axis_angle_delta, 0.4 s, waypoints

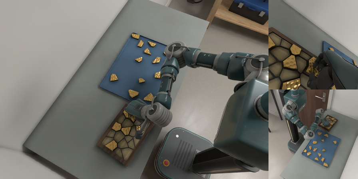R 413 76 898, 0 0 -100, 98 -19 0, 7, tips 18 31 107, 18 62 108, 6 45 63, -10 42 56, -22 42 51. Base. Camera 299 309 1759, 19 -38 -91, -89 -45 0

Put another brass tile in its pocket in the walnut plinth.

position: 0.0 0.0 -0.8; gripper: 0.0; thumb: 0.1 0.8 -0.4; index: 0.2 -0.8 -0.4; middle: 0.0 0.0 0.0; ring: 0.0 -0.1 0.1; little: 0.0 0.0 0.0
base: 0.0 0.0 0.0
